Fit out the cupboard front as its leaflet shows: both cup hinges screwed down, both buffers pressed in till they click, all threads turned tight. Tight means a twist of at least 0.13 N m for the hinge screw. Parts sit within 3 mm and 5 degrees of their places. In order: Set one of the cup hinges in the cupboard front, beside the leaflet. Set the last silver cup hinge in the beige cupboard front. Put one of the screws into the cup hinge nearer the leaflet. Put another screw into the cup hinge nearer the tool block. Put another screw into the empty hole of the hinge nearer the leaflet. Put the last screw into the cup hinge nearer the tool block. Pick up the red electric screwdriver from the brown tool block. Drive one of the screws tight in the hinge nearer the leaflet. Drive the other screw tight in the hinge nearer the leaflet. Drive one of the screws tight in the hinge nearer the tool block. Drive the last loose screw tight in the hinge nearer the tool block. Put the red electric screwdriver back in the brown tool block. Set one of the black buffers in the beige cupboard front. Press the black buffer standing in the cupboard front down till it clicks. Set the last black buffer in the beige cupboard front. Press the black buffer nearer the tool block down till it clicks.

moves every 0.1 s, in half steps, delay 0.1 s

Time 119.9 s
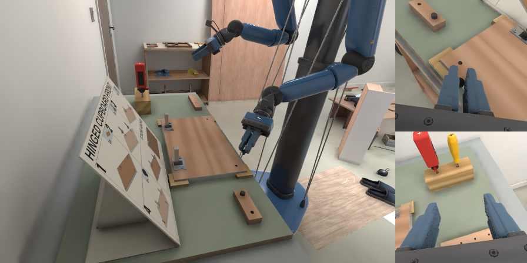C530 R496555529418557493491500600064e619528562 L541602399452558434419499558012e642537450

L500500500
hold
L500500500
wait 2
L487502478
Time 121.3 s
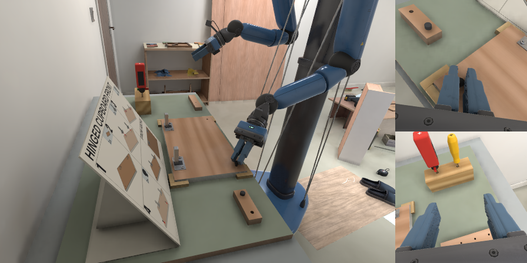C530 R496555529418557493491500600064e619528562 L534606388452557434419499558012e632539451

L501510502
L500506500
hold
hold
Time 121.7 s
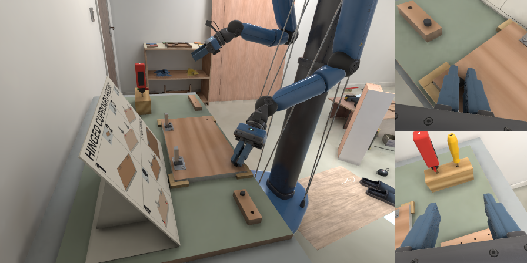C530 R496555529418557493491500600064e619528562 L533608388452558434419499558012e631539450

L503498501500500500510
L503498501500500500509
hold
L500500500
hold
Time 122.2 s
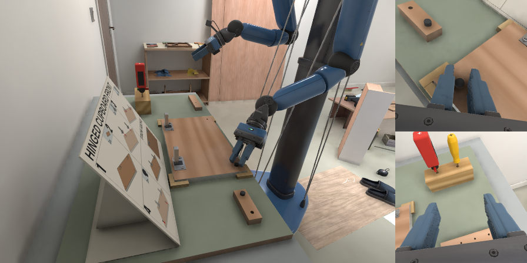C530 R496555529418557493491500600064e619528562 L534608388452558434419499558022e631539450

hold
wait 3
L503494501
L504488502
L504486502
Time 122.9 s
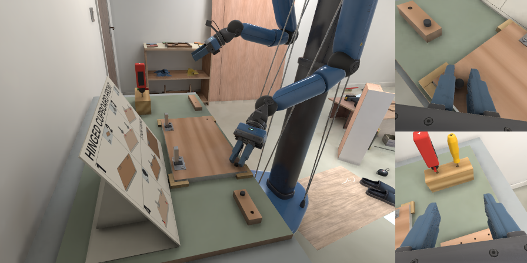C530 R496555529418557493491500600064e619528562 L533607388452558434419499558021e631539450

L501486502
hold
hold
L503500501
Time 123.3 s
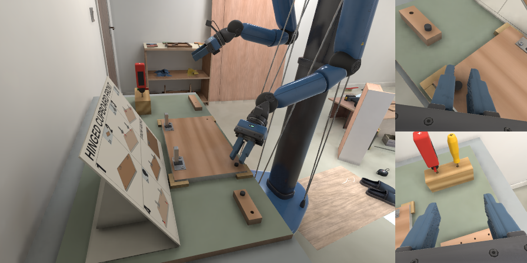C530 R496555529418557493491500600064e619528562 L533605389452558434419499558021e632539451

L503500501500500500479
hold
hold
hold
hold
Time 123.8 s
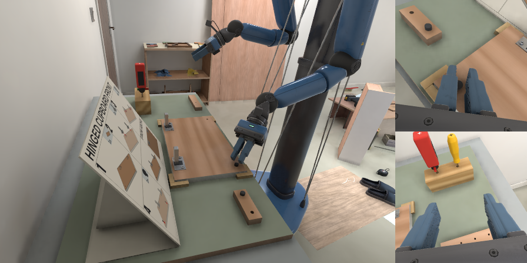C530 R496555529418557493491500600064e619528562 L534605389452558434419499558002e632539451

hold
L503502501
L503508501
L503512501
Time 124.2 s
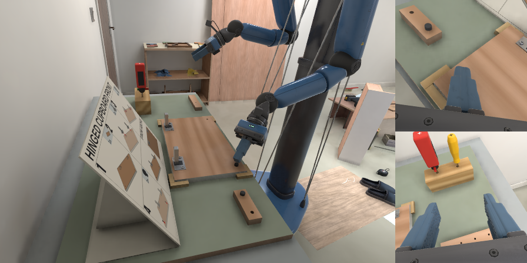C530 R496555529418557493491500600064e619528562 L534605389452558434419499558000e632539451

L503510501
L506514503500500500500
L506520503
L508522502
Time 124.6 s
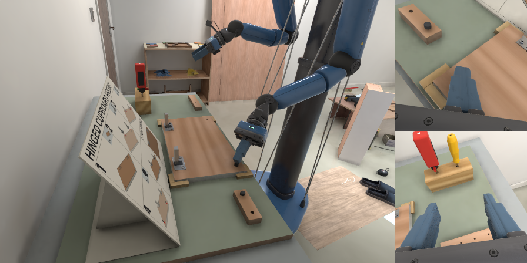C530 R496555529418557493491500600064e619528562 L534606389451556433419499559000e632539450

L510526501
L510528501
hold
R498500497
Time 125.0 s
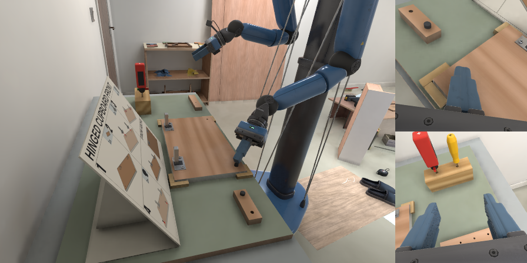C530 R496555529418557493491500600064e619528562 L534606390450555433419499559000e632539450

R498500497500500500500
hold
hold
L504508495
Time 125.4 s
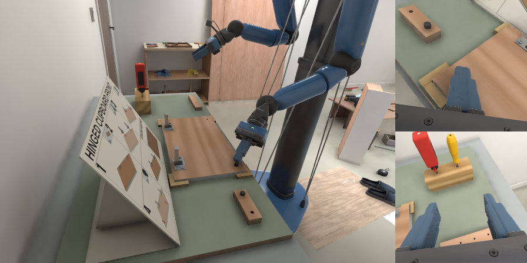C530 R496555529418557493491500600064e619528562 L534606390450555433419499559000e632539450

L501484495506498494510
L502452492503496498500
L508432486502492499522
L510444446500476500500
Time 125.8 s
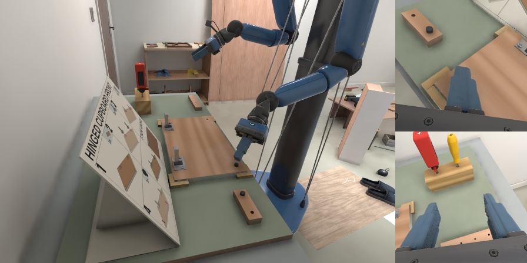C530 R495556529418557493491500600064e619528562 L534599388453557433418499557009e635539452

L505468402498462501516
L500490389499460498500
L497508397499466498500
L496524426500478500500
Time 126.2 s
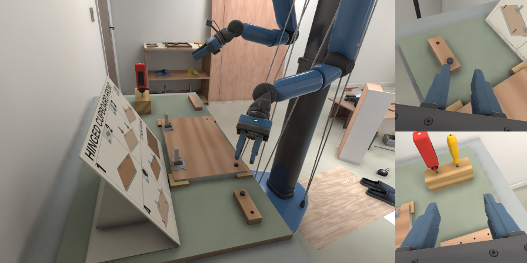C530 R496555529418557493491500600064e619528562 L535594368472557423406500534032e619541447

L497532460500490500500
L501520486
hold
hold
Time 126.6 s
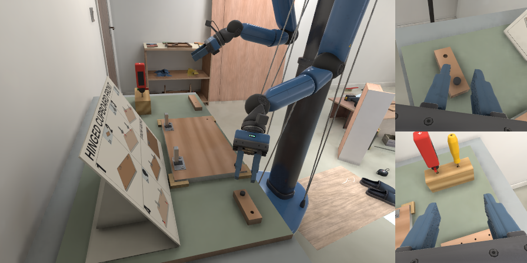C530 R495555529418557493491500600064e619528562 L534599359477557421404500528032e614540444

hold
hold
hold
L502502499
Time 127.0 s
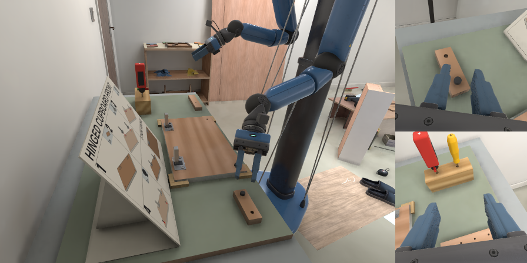C530 R496555529418557493491500600064e619528562 L534599360477557421404500528032e614540444

hold
L501500502
hold
hold
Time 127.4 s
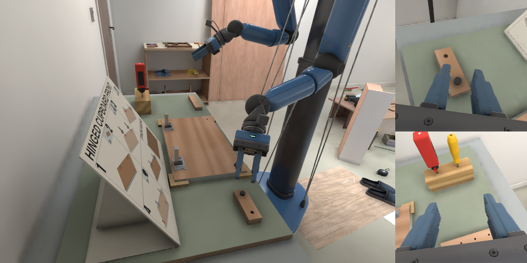C530 R496555529418557493491500600064e619528562 L534599360477557421404500528032e614540444

hold
L500518488500500500496
L498536478500500500492
L498538480
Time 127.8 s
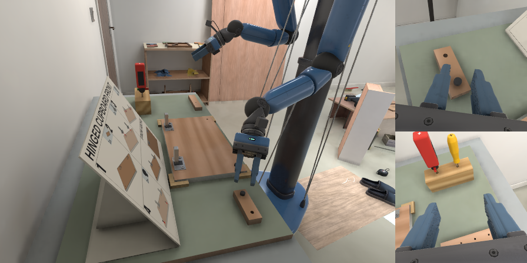C530 R496555529418557493491500600064e619528562 L534603357477557421404500528032e611540442

L498530489
L501516497
hold
hold
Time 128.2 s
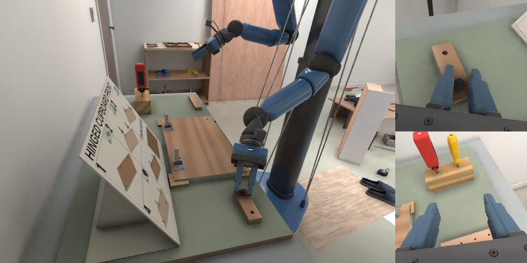C530 R496555529418557493491500600064e619528562 L533607356477557421404500528024e609540441

L503498501500500500476
hold
L500500500
hold
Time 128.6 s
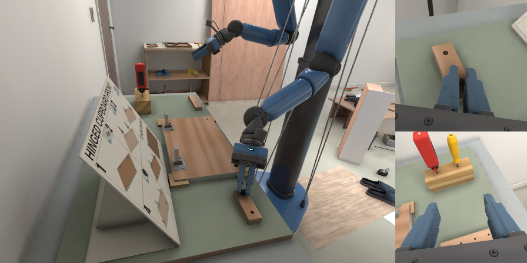C530 R496555529418557493491500600064e619528562 L533607356477557421404500528013e609540441

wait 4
L504500502
hold
hold
hold
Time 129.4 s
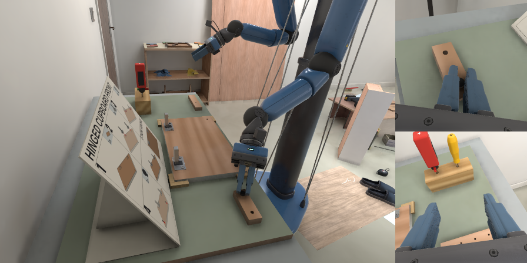C530 R496555529418557493491500600064e619528562 L533607356477557421404500528013e609540441

L503484501
L502468503
L501458521500506500500
L498456543500514500500
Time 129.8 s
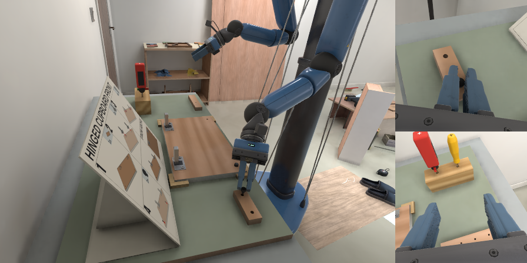C530 R495555529418557493491500600064e619528562 L533602358476558422404500529013e612540443

L497474581500524500500
L492494616500536500500
L489502632500542500500
L489500634501546502500
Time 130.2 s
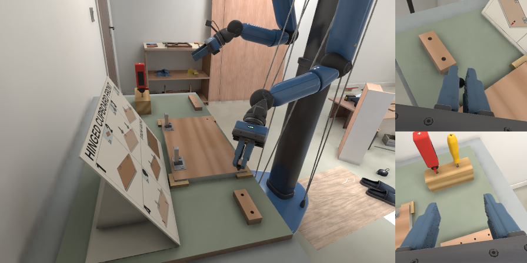C530 R496555529418557493491500600064e619528562 L531598381458558430414501551013e627540450

L487498635501548502500
L484496635501550502500
L482494636501550502500
L484494639501552502500
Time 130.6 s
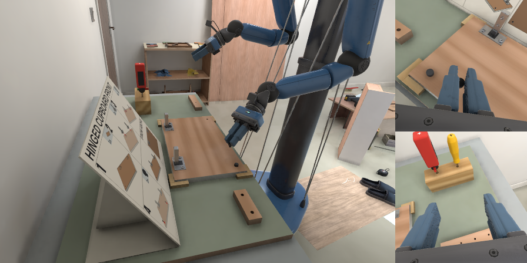C530 R496555529418557493491500600064e619528562 L528597410436558450438500579013e641537448

L486498641501552502500
L487504640501552502500
L493510641500552500500
L495514642500552500500
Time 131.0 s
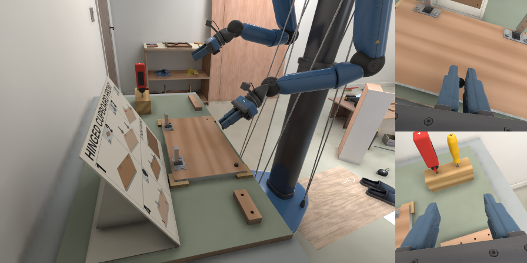C530 R496555529418557493491500600064e619528562 L525598441421557477473500596013e645536440

L497520636500550500500
L501522627500546500500
L502518601502534499500
L502512571502524499500
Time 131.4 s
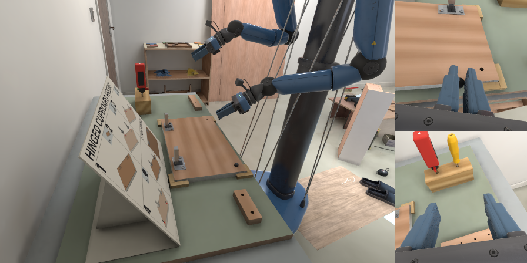C530 R496555529418557493491500600064e619528562 L524601467418557503504500600013e640537435

L502508538
L503504512500504500500
hold
L503500501
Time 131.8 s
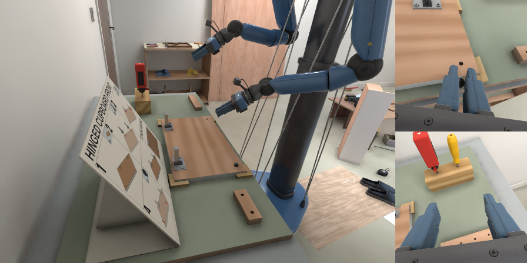C530 R496555529418557493491500600064e619528562 L524602472419558508510500599013e639537435

L498500501
L475502505
L453506507
L448508507
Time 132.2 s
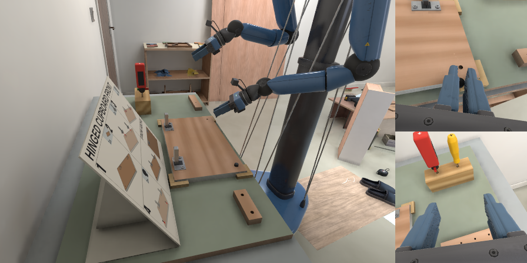C530 R496555529418557493491500600064e619528562 L519603472419557508510500599013e635538438

L459510506
L475508505
L490508503
L498510501
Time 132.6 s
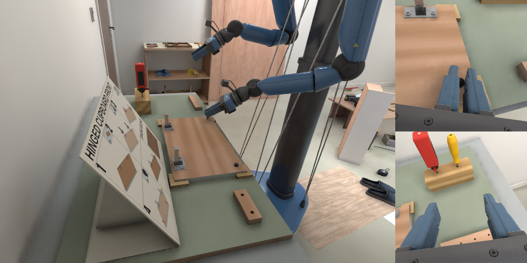C530 R495556529418557493491500600064e619528562 L512605473419558508510500599013e629540441

L503510501
L503510501
L501510502
hold
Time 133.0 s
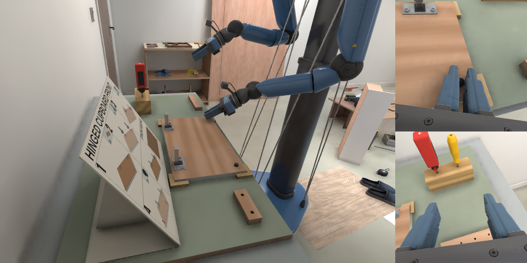C530 R496555529418557493491500600064e619528562 L512608473419558508510500599013e628540441

hold
hold
L503500501501500502510
L503500501501500502508
L503500501500500500500
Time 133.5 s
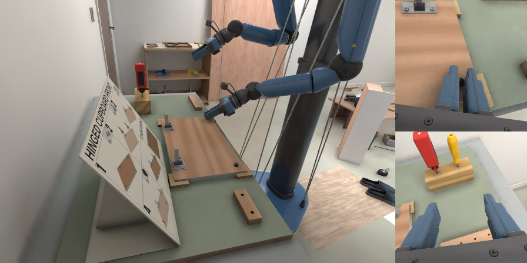C530 R496555529418557493491500600064e619528562 L512608473418557508510500599013e628540441

hold
L501500502
hold
hold
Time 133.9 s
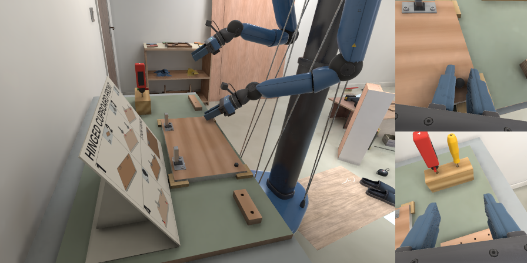C530 R496555529418557493491500600064e619528562 L512608473418557508510500599021e628540441

hold
L503494501
L503488501
L503484501
L503486501
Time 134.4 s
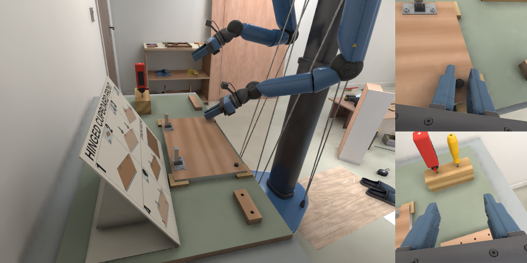C530 R496555529418557493491500600064e619528562 L512606473418557508510500599021e629540441

L503492501
hold
hold
L503500501500500500479
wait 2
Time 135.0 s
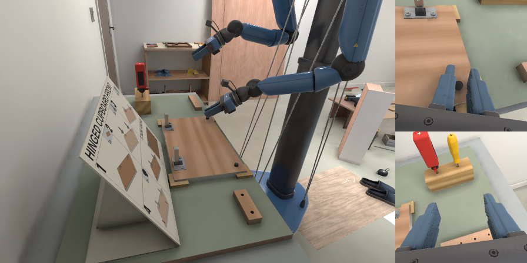C530 R496555529418557493491500600064e619528562 L512605473418557508510500599021e629540441

hold
hold
hold
L501500502
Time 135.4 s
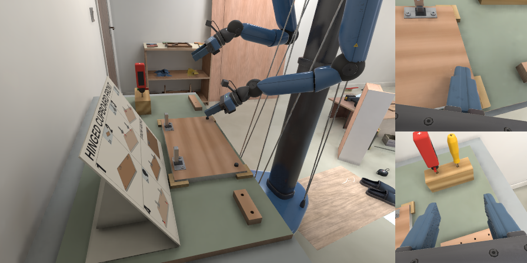C530 R496555529418557493491500600064e619528562 L512605473418557508510500599000e629540441

L501506502
L503512501
L504512500
L506514499
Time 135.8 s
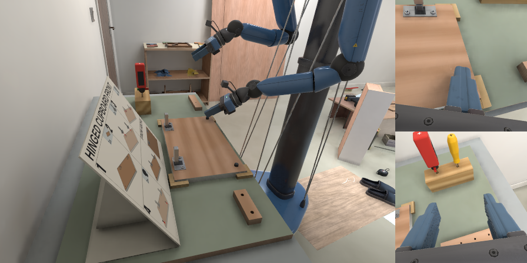C530 R496555529418557493491500600064e619528562 L512606473418557509510500599000e629540441

L509518499
L508522498
L508526498
L509530495
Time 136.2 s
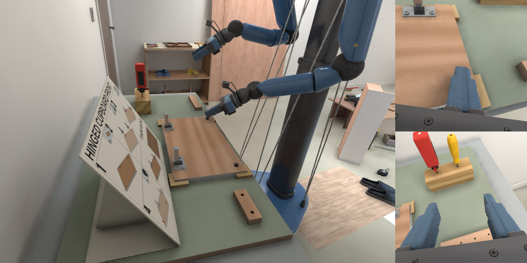C530 R496555529418557493491500600064e619528562 L513606473417555509510500599000e628540441

hold
hold
R497500499
L509530495
hold
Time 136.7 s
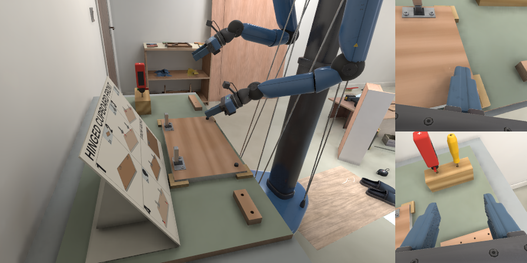C530 R496555529418557493491500600064e619528562 L513606474416554509511500599000e629540441

hold
L504508495
L502484496496500493510
L502452499484508500507
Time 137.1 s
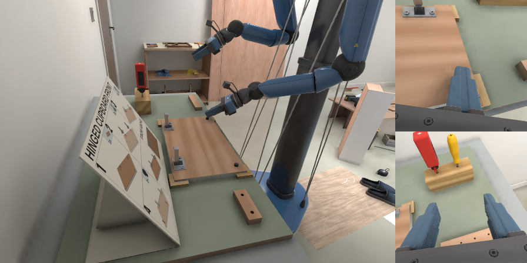C530 R496555529418557493491500600064e619528562 L514606473418556508510500599000e630540440

L512432500467518508509
L514448501445534516500
L507470500423546522500
L500480500411550527500
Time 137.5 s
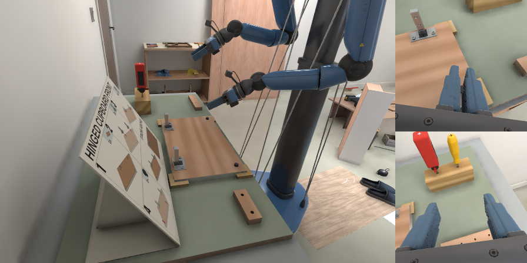C530 R496555529418557493491500600064e619528562 L515594473415552507528534590008e635538437

L498484501409550526508
L497484502410548525500
L499480503411548527505
L502474503413550530500
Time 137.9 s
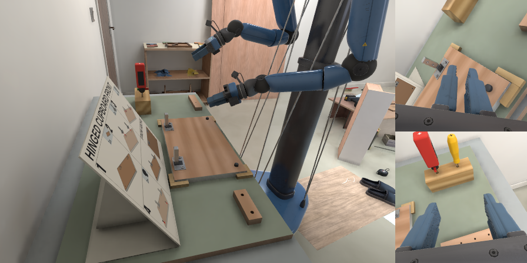C530 R495555529418557493491500600064e619528562 L514590473408539509540586532021e637538437

L503468505421550531504
L503474505449534523500
L502482503476518514500
L500488504486512508500
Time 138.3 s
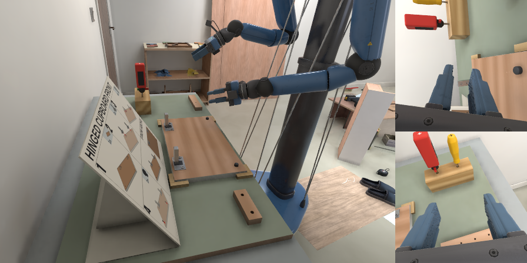C530 R496555529418557493491500600064e619528562 L514585474406529521523594476025e640537438

L500490504488512507500
L501490502490512506500
L503486501489510509500
L504486502489510509500
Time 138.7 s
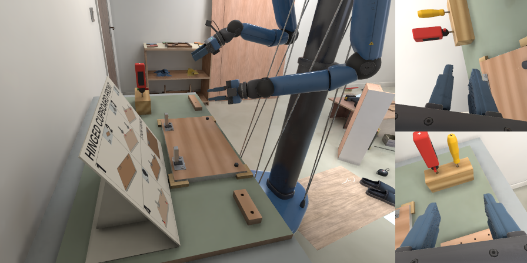C530 R495555529418557493491500600064e619528562 L514582474407526527516592465025e641537439

L502488503489510509500
L502488503489510509500
L502490503489512509500
L502488503477516511504
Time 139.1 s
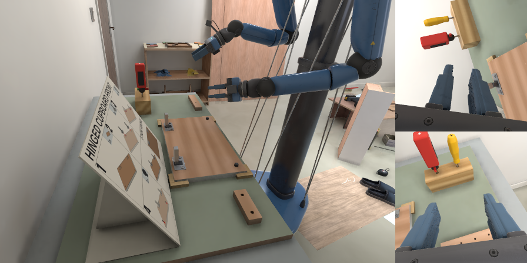C530 R496555529418557493491500600064e619528562 L514579475408523532507590456025e642537440

L502482503446524523500
L504482502419534532508
L504486502408536533500
L504488502406534534504
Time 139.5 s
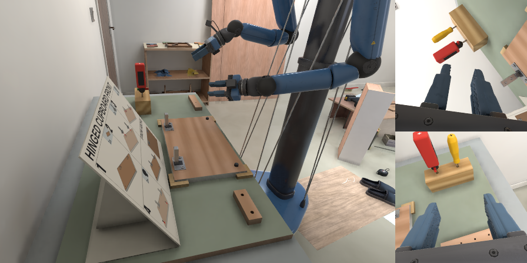C530 R496555529418557493491500600064e619528562 L514576475412524540480559421033e642537443

L504490502405534535500
L504492502405534535504
L503494501406536534500
L503494501405536533504
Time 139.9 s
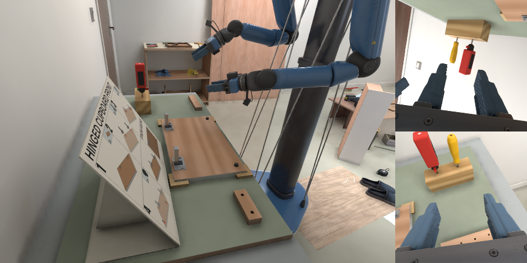C530 R496555529418557493491500600064e619528562 L515574475416532543451484414041e643537443

L502492499405536533500
L502492499407538532504
L502494499406540530500
L502494499407540527505
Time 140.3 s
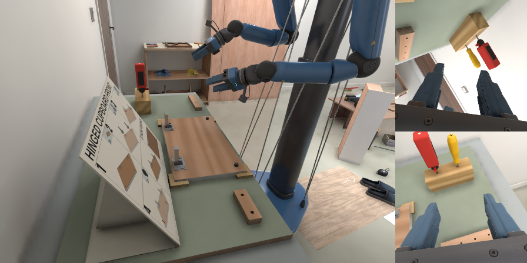C530 R496555529418557493491500600064e619528562 L515573475419543540444424466049e642537442

L503492498407540527500
L503492498407542527504
L503492498406542525500
L502492496407542523504
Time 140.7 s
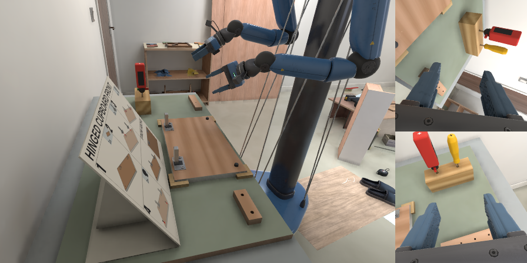C530 R496555529418557493491500600064e619528562 L515571474420552530463418543058e641537440

L501492495406542521500
L500492496409540519504
L501490497416536515500
L501492497428530512504
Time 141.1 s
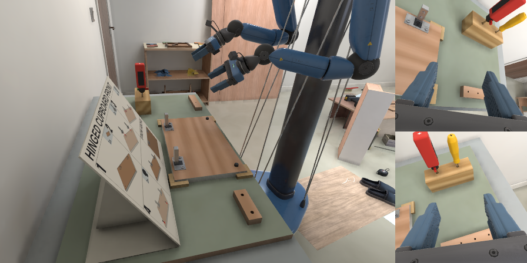C530 R496555529418557493491500600064e619528562 L515569473420557516495466594066e638538438

L501494497450522509500
L502496499471514506500
L503498501488506503500
hold
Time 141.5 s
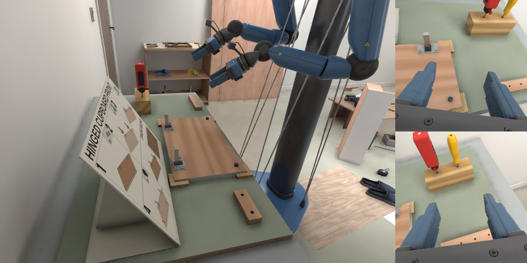C530 R496555529418557493491500600064e619528562 L515568473418557509511500599070e637538437

hold
hold
hold
hold
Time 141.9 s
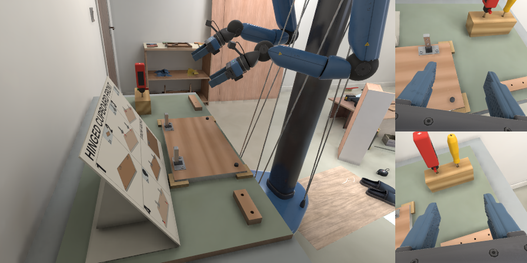C530 R496555529418557493491500600064e619528562 L515568473418557508510500599070e637538437

hold
hold
hold
hold
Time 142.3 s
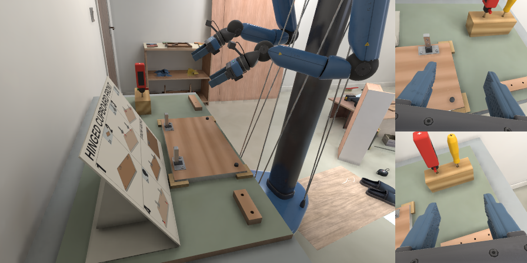C530 R496555529418557493491500600064e619528562 L515568473418557508510500599070e637538437

done
